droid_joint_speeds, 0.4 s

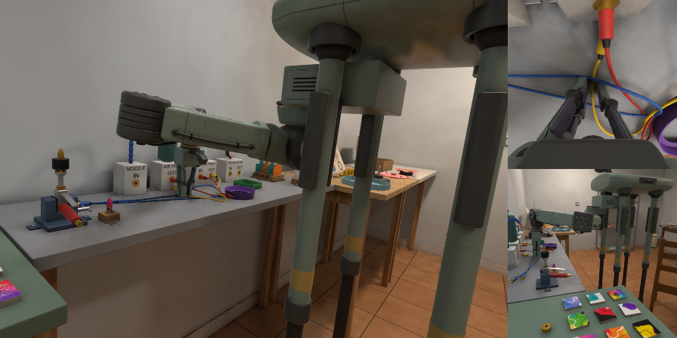R joints -66 96 85 126 86 88 123, 632 16 22, 9 -1 -100, -6 -100 0, 18. Torso joints 618. Base. Camera -146 640 259, 61 -78 -14, -77 -63 9

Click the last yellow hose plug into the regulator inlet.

[0.00, 0.00, 0.01, -0.01, 0.00, 0.00, 0.01, 1.00, 0.000, 0.000, 0.000, 0.000]
